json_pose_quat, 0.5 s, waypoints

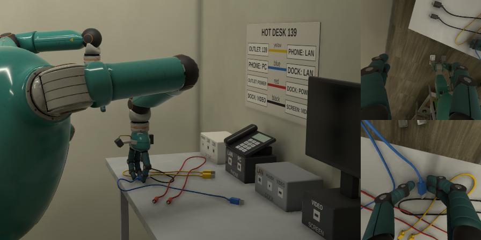R 441 52 17, -1 0 -100, 7 100 0, 24, tips 0 -21 145, 12 20 147, -12 20 146. L 420 335 216, 0 0 -100, 0 -100 0, 126, tips 0 75 145, 12 -74 147, -12 -74 147. Base. Camera -388 -1347 471, 57 81 -17, 82 -58 0
{"right": {"position": [0.441, 0.052, 0.017], "rotation": [0.003, -0.033, -0.999, 0.001], "gripper": 0.024, "thumb": [0.000, -0.021, 0.145], "index": [0.012, 0.020, 0.147], "middle": [-0.012, 0.020, 0.146]}, "left": {"position": [0.420, 0.335, 0.216], "rotation": [0.002, -1.000, 0.000, -0.002], "gripper": 0.126, "thumb": [0.000, 0.075, 0.145], "index": [0.012, -0.074, 0.147], "middle": [-0.012, -0.074, 0.147]}, "base": [0.000, 0.000, 0.000]}

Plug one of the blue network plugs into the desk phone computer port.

{"right": {"position": [0.441, 0.053, 0.018], "gripper": 0.023, "index": [0.012, 0.020, 0.146]}}
